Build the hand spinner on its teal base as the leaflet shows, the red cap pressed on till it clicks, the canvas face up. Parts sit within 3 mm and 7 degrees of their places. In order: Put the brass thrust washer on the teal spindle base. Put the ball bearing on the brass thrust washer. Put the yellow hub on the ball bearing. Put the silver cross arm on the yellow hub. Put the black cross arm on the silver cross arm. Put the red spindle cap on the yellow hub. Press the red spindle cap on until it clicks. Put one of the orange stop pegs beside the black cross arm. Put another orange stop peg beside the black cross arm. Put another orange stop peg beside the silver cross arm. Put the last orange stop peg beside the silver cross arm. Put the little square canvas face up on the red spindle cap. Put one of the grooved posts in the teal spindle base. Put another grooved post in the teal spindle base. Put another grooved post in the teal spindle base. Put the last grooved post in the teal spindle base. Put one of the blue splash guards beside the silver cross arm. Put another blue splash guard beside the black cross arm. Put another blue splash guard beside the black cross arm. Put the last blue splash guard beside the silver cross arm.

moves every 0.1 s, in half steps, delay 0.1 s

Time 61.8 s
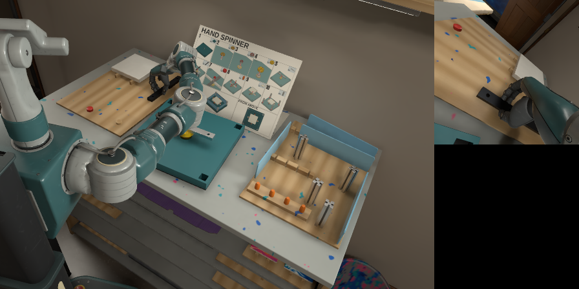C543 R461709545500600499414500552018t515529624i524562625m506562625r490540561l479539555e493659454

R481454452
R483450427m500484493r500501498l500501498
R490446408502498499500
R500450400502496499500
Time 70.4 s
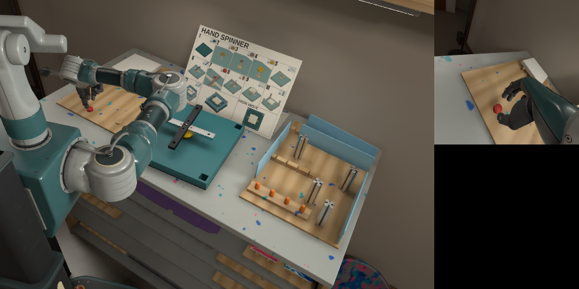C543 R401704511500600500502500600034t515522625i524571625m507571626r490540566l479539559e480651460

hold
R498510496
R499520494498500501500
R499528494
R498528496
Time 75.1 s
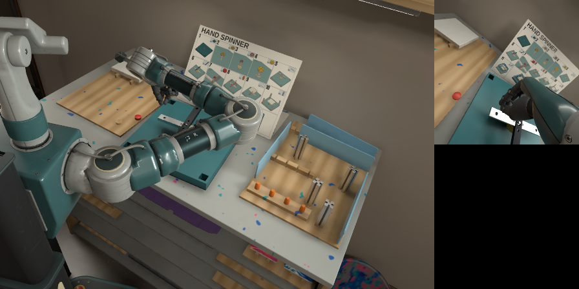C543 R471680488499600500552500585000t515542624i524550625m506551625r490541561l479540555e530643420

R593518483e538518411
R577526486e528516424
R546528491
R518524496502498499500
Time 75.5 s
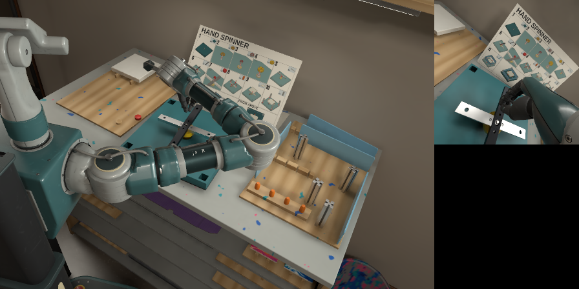C543 R492683484500600500550501587000t515542625i524550625m506551625r490541561l479540556e538646402

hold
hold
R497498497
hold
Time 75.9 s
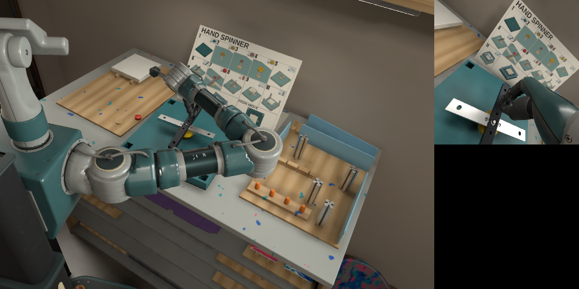C543 R496687484500600500549500587000t515542625i524550625m506551625r490541561l479540556e539647399

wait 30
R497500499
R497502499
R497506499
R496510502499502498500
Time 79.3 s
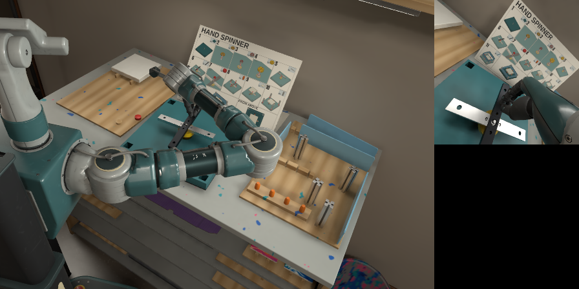C543 R496688484500600500549500587000t515542625i524550625m506551625r490541561l479540556e539647399

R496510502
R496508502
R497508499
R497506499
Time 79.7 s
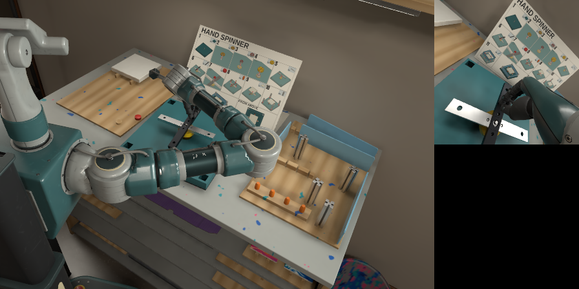C543 R496690484500600500550500587000t515542625i524550625m506551625r490541561l479540556e539648400

R498506501
R498506501
R498506501
R497504499
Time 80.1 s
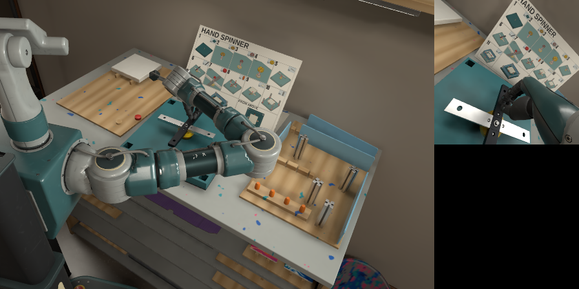C543 R496691485501600500550500587000t515542625i524550625m506551625r490541561l479540556e539648400

R497506499
R497506499
R499504498
hold
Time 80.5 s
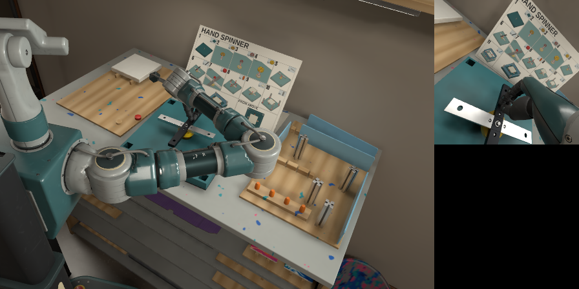C543 R496693485500600500550500587000t515542625i524550625m506551625r490541561l479540556e539649400

Rt501507497i499496498m499497498
Rt501511496i498495498m499495497r499501498l500501498
Rt501511496i498495498
R497498499t501507498i499497499m500497499r500500498
R497488499t501500499i500502500m501503500r500499500l501499501
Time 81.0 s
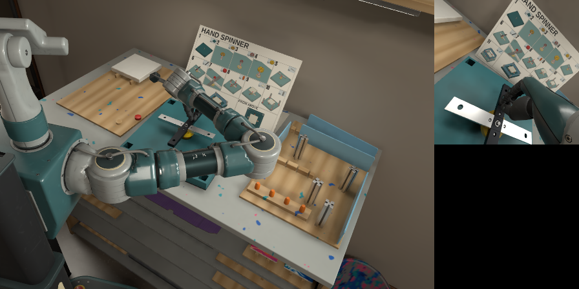C543 R496693485500600500550500587000t515543624i523550625m506550625r490542559l478541554e539649400

R496476500t500488501i501511501m501513501r500498503l500500502
R484460503t500481501i501518501m500519501r500498504l500499505
R466454508t500481501i500518500m500518501r500498504
R437464521m500510500r500500502l501499503
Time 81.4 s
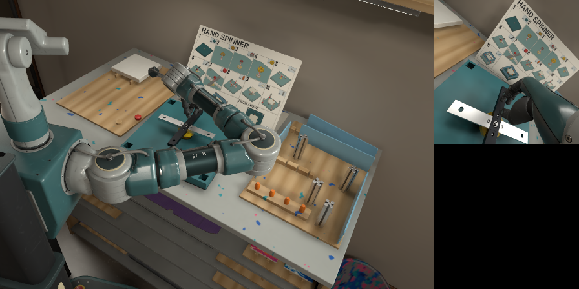C543 R495687485501600500550500587019t515530625i524563626m506565626r490539563l478540557e538648401

R413484530r500500502e466484582
R400502535500502500500e456488594
R399514533r500501501e449496592
R398524532r500501501e446504587
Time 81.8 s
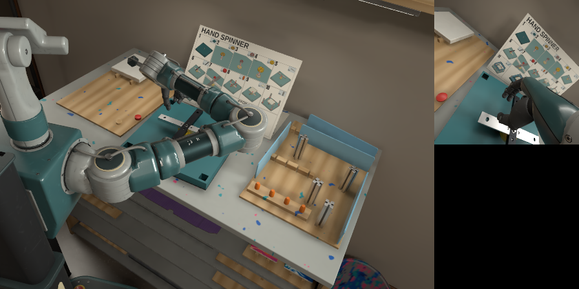C543 R477685492501600500551500586034t515522625i524571626m507571625r490539565l479539559e532644417

R401530533r500501501e440508583
R404538531501502502500
R409548531
R422556526
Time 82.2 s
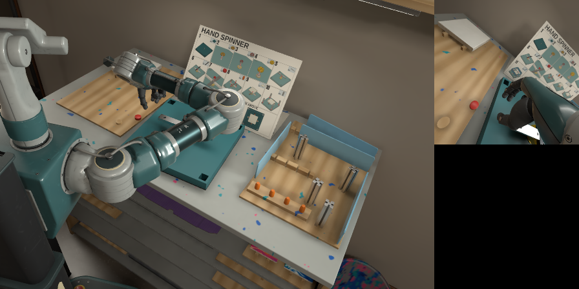C543 R459691498500600500551500586034t515522625i524571626m507571625r490540566l479539559e519646435

R438558518500500500500
R465550509
R486534504
R497518499
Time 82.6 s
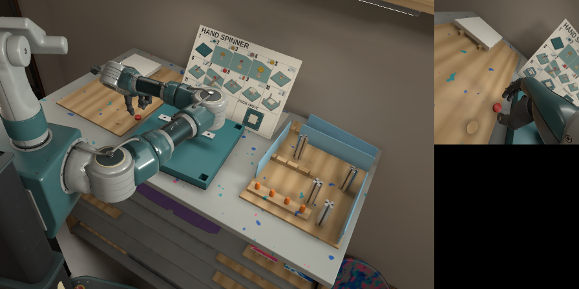C543 R446703503500600499552501586034t515522625i524571626m507571625r490540566l479539559e509652445

hold
hold
hold
R499506498e498494501
R499516498501502497500e500502500
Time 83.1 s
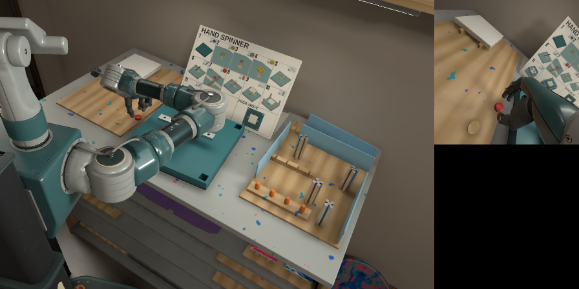C543 R446705503500600500552500586034t515522625i524571626m507571625r490540566l479539559e509654445

R499522498e500510500
R497526499
R499520498
R497512499
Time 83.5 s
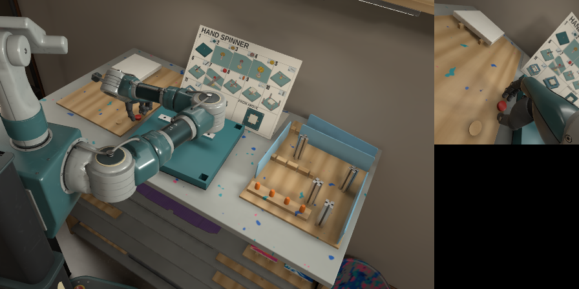C543 R447710503501600500552500585034t515522625i524571626m507571625r490540566l479539559e508655445

hold
hold
hold
Rt500506500i500495500m500495500
hold
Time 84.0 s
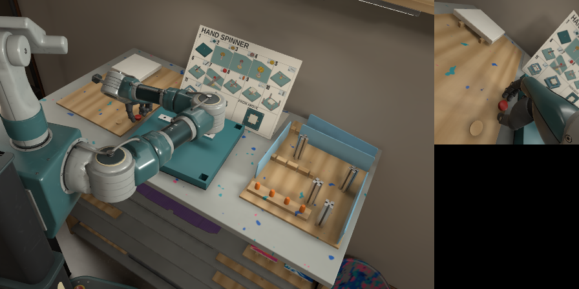C543 R447711503501600500552500585034t515522625i524571626m507571625r490540566l479539559e508656445

Rt500506500i500494500m500494500
Rt500507500i500494500m500494500
Rt500507500i500494500m500494500
Ri500494500m500494500
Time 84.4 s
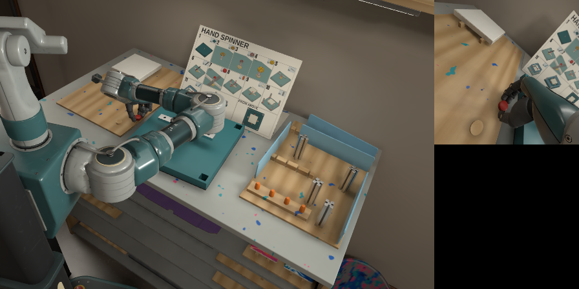C543 R446710502500600500552500585022t515527625i524564626m507563626r490540566l479539559e508656445

Rt501503499i500494500m500497500
Rt501508498i500498499m500498499
Rt501513496i499497498m499497497r500500498l500500498
R499502498t502517495i499496497m499495497r500500497
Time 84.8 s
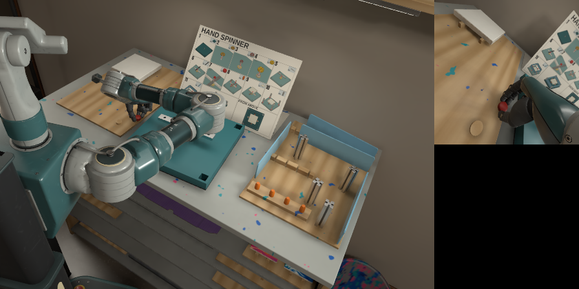C543 R446710503500600500552500585018t515527625i524561626m507561626r490540566l479539559e508656445

R499496498l501500497
R501484497t501513497i499493498r500500497
R508462492500502500500m500494498r500500497l501501497
R523442483500506500500
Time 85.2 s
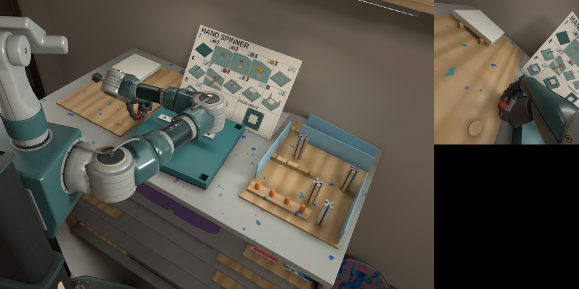C543 R447709502501600500552500585017t515530624i524562625m506562625r490540562l479539556e509655445

R543432473500512500500r500500497l500500498
R558432464500516500500l500500498
R568438457500520500500r500501497l500500498e549464452
R576442454500520500500
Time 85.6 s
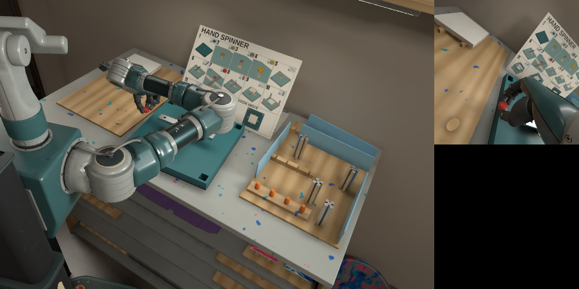C543 R457695496500600500560500580017t515530625i524561625m506561625r490540559l479540553e515650440

R579448452498522501500
R581454451497522499500r499501499l500501499e547478438
R583464450497522499500e547468429
R584472448500524500500e546470421
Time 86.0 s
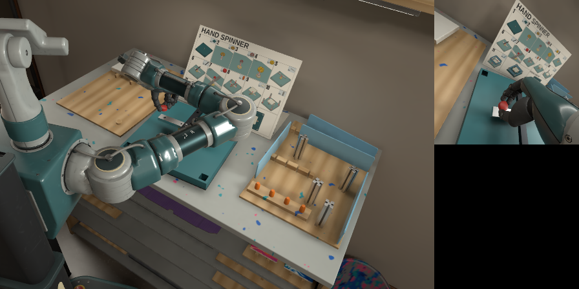C543 R474685487500600500572500570017t515530625i524561625m506561625r490541557l479540552e525644427

R580488449500522500500r500501499l500501499
R567508458500518500500
R544522472497512499500
R520528487
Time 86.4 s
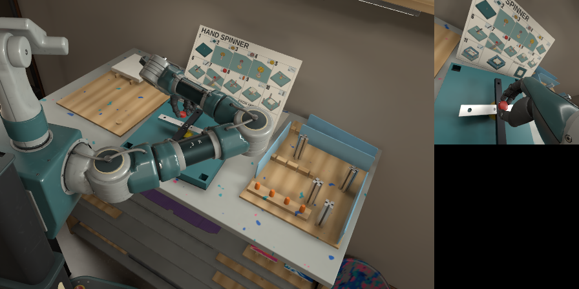C543 R490684477499600500581501558017t515530625i524561625m506561625r490542556l478542551e534641412

R505522496499502498500
hold
hold
hold
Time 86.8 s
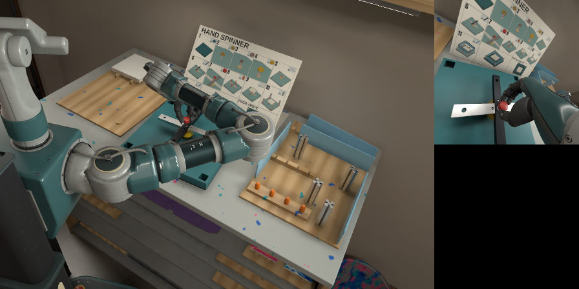C543 R492688476500600499582501557017t515530625i524561625m506561625r490542556l478542551e535644409

R497502499
R497506499499500498500
R497508497500500496500
R497510497
R497510497
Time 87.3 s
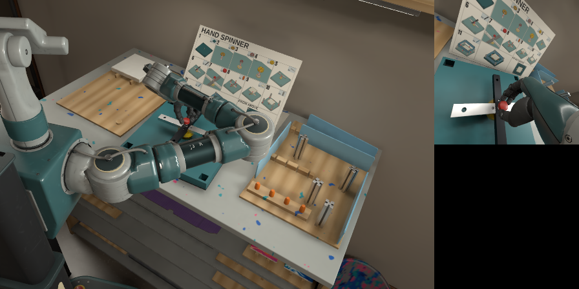C543 R492689476502600499582499557017t515530625i524561625m506561625r490542556l478542551e535644410

R497510499
R497510499
R497510499
R497506499
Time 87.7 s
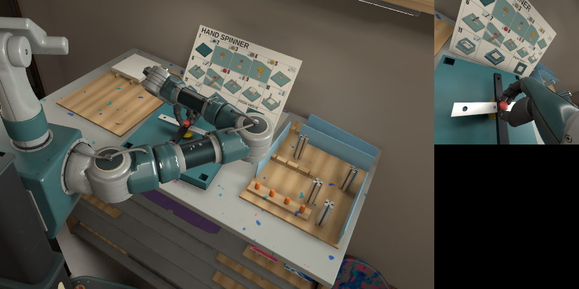C543 R492691476502600499582499557016t515530625i524561625m506561625r490542556l478542551e535645410

R497502499
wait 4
R497500499
hold
hold
Rt500506499i499496499m500497499
Rt501500500i500500501m500499500
Rt500499500i500501500m500501500
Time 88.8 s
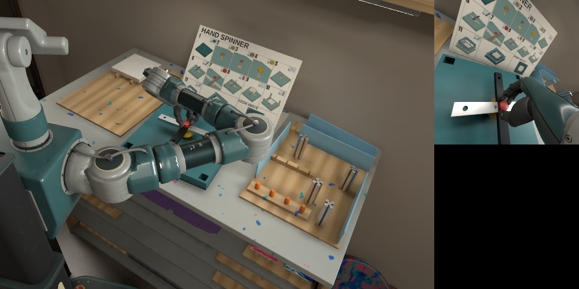C543 R492692476502600500582499557017t514529625i524561625m506561625r490542556l478542551e535645410

Rt500499500i500502500m500502500
Rt500498500i500502500m500503500
Rt500498500i500503500m500503500
R497500499t500494500i500507500m500507500r500500503l500499503
Rt501496500r500499504
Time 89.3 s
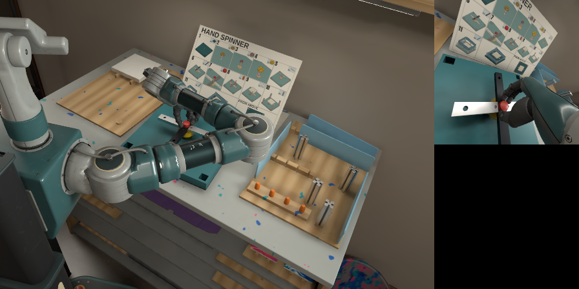C543 R492692476502600499582499557022t514527625i524564626m506564626r490542556l478542551e535645410

Rr500497505l501498506
R497498499r500499506
Rl500500503
Rr500501503l500500502
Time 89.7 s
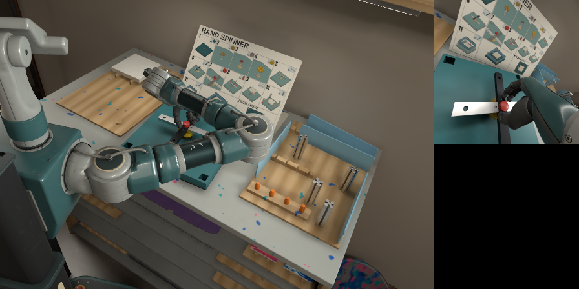C543 R492692476502600499582499557032t515523625i524570626m506571626r490540562l479540556e535645410

R497492499r500500502l500500502
R497482499i499500500
R505478502
R517482508r500500501
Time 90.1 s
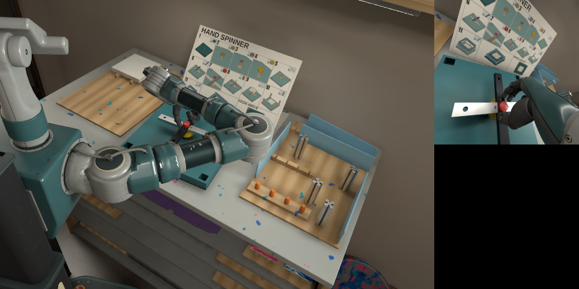C543 R492691477502600500582499557033t515523625i524570626m506571626r490540565l478540559e535645410

R525490513501500502500
R524500516
R518506512501500502500
R506510504
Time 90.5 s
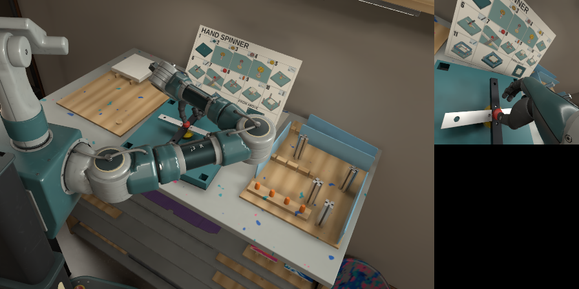C543 R497689479501600500582500557033t515523625i523570626m506571626r490540566l478540559e536645408

R499512498
R498518496t500502499
R499522498
R499526498
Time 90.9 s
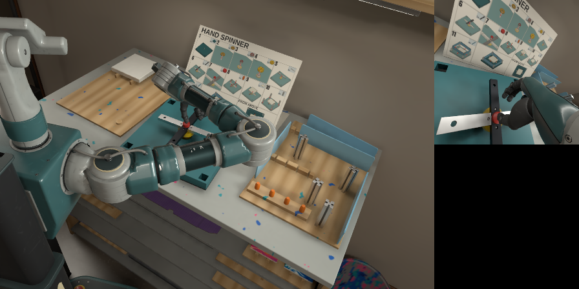C543 R497690480500600500582500557034t515522625i523570626m506571626r490540566l478540559e536645407

R499526498t501502500
hold
Rt501502501
Rt501503501
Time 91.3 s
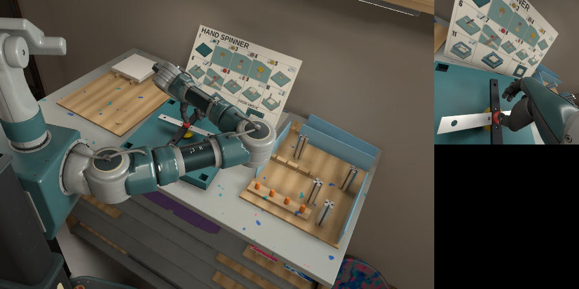C543 R497690480499600500582501557033t514522624i523570626m506571626r490540566l478540559e536646407

hold
R499520498t502503501e497498503
R499508498
R506496493498502496500
R518484481500506496500
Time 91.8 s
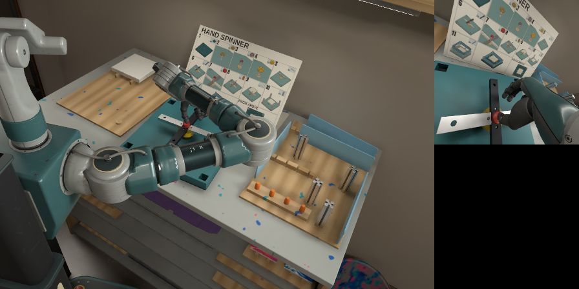C543 R498690480499600499582502557033t515522625i523570626m506571626r490540566l478540559e536645407

R539480459501510497500
R558488438501516497500t499499500
R574502426502520499500
R580512423500520500500
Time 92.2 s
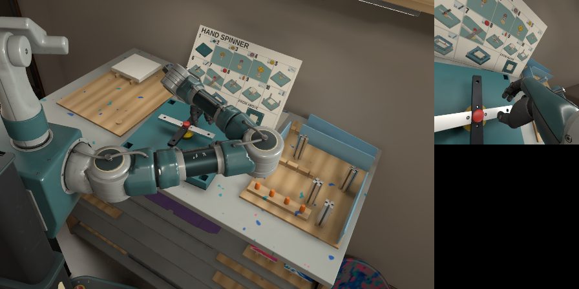C543 R508687471500600500587500550031t516525625i523570626m506571626r490540566l478540559e539645397

R580520423500520500500
R576526425500520500500
R573532428499518498500
R567536434499516498500
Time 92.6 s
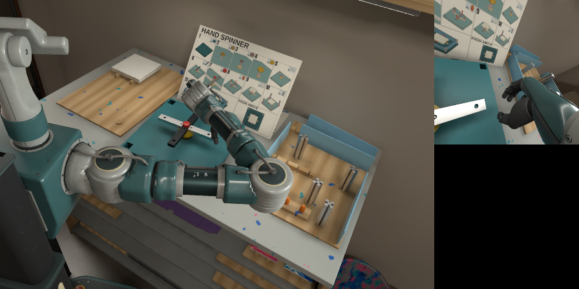C543 R525692455499600500593501536032t515524625i523570626m506571626r490540566l478540559e542648375

R552536449500514500500
R530532469
R511522486499504498500
hold
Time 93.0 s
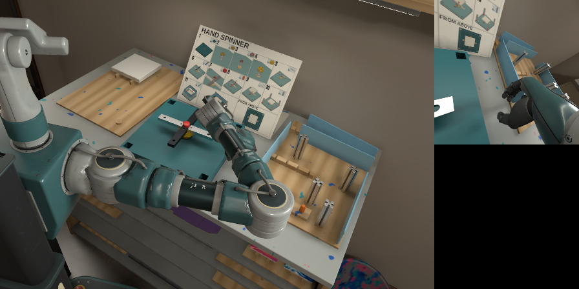C543 R534699446499600500596501529032t515524625i523570626m506571626r490540566l478540559e540650361

hold
hold
hold
R499494498
R499482498e499486494
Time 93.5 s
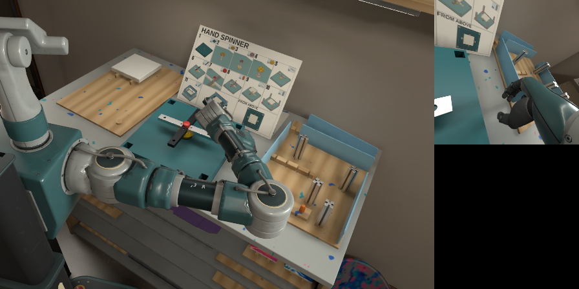C543 R535700446500600500596500529032t515524625i523570626m506571626r490540566l478540559e540650360

R497464499e499472494
R496450500e498464496
R496456500e498464496
R497464499e500464496
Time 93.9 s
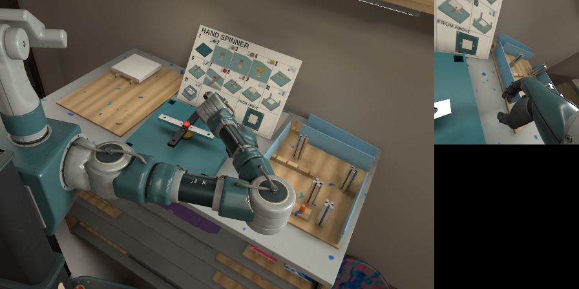C543 R535693446500600500596500529032t515524625i523570626m506571626r490540566l478540559e540645360

R499466498e499464494
R499470498e499464494
R497484499e499474494
hold
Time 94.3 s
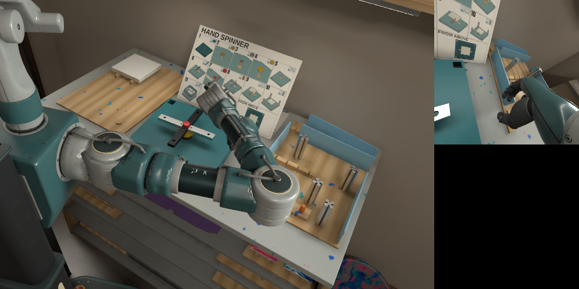C543 R535686446500600500596500529032t515524625i523570626m506571626r490540566l478540559e540638360

hold
hold
hold
R501488493500502500500t500503500i500496500m500496500
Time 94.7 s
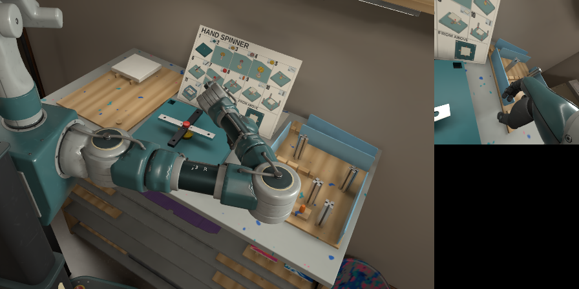C543 R535686446500600500596500529032t515524625i523570626m506571626r490540566l478540559e540636360

R511482484500504500500t500506498i500497499m500498499r500500499
R531484467500508500500t500503500i500497500m500498500r499500500
R552492449500512500500t500501500m500499500r499500500
R566502436502516499500r500500501
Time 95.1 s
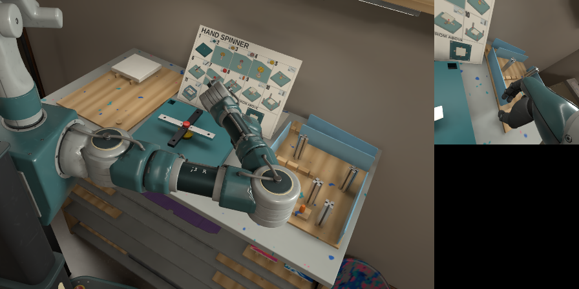C543 R538684443500600500597500526025t515528624i523567625m506568625r490540566l478540559e539636357

R572512431502518499500r501500500
R573520428500520500500
R573524428500518500500
R572528431499518498500
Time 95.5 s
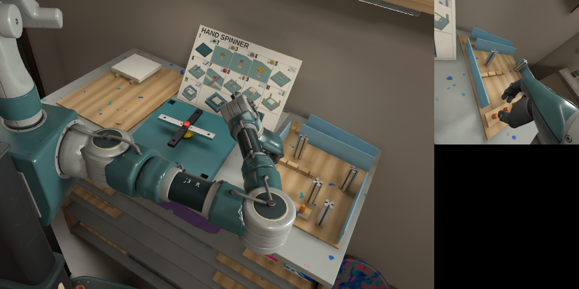C543 R553686429499600500599501513025t515527625i523567626m506567625r490540566l478540559e534636342

R570532435499518498500
R561538440500516500500
R551542452502514499500
R529536472
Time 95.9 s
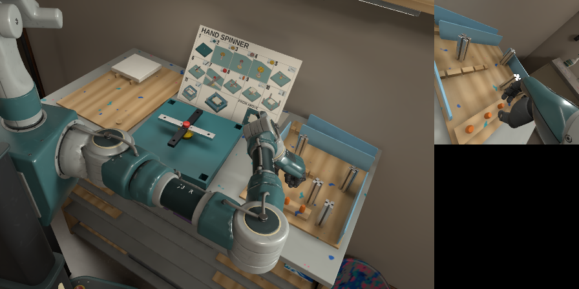C543 R568693415499600500600501501025t515527625i523567626m506567625r490540566l478540559e529634333

R510528489499504498500
R499514498
hold
hold
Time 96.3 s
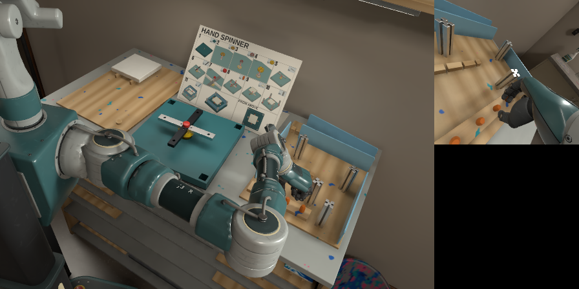C543 R572699412500600500600500497025t515527625i523567626m506567625r490540566l478540559e528634332

hold
hold
hold
R499498503
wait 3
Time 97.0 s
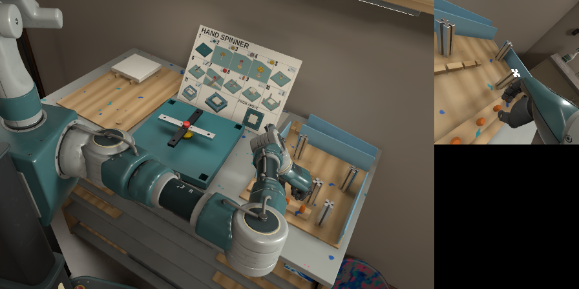C543 R572699412500600500600500497025t515527625i523567626m506567625r490540566l478540559e528634332

R495506502
R493516503
R493526505
R495530504
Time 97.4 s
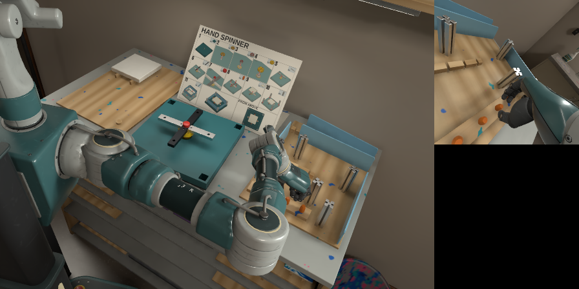C543 R572702412500600500600500497025t515527625i523567626m506567625r490540566l478540559e529634333

R496528502
R497520499
R497510499
hold
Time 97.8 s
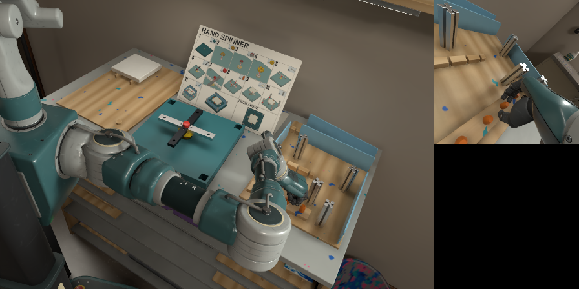C543 R571707413500600500600500497025t515527625i523567626m506567625r490540566l478540559e530633334

hold
Rt500504500i500496500m500497500
Rt500506500i500494500m500495500
Ri500494500m500495500
Rt500506500i500493500m500495500
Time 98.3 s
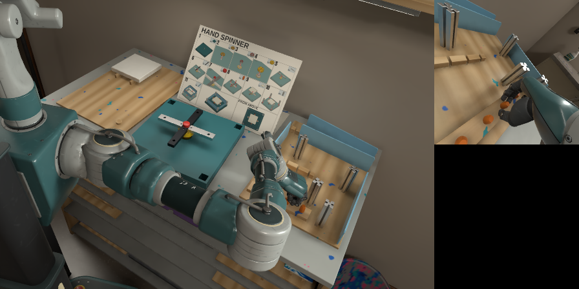C543 R571707413500600500600500497017t515531625i523563626m506564625r490540566l478540559e530633335

Rt500505500i500493500m500495500
Rt500505500i500493500m500495500
Rt500503499i500497499m500499499
Rt500507497i499497498m500498498r500500499
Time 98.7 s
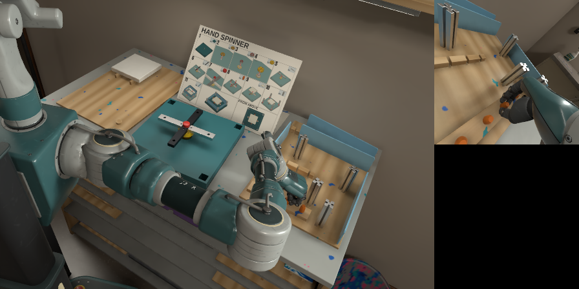C543 R571707413500600500600500497009t515534625i524557627m506560626r490540566l478540559e530633335

R497500499t501512495i499495497m500496497r500500497l500500497
Rt501513496m500494498l501500497
R497496499t502511497i499494498m500494498r500500497
R498486501r500500497l501501498
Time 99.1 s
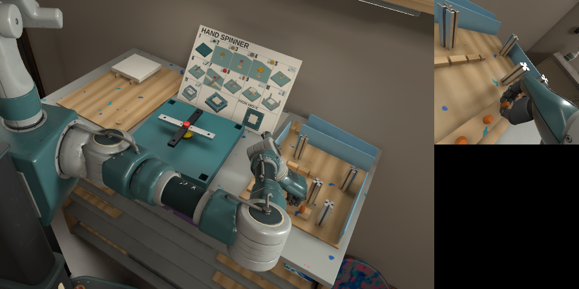C543 R571707413500600500600500497007t515536624i524557625m506560625r491540563l479540557e530633334

R496474502l500500498
R485460506r500500497l500500498
R467448514r500500497l500500498
R443446529498498501500
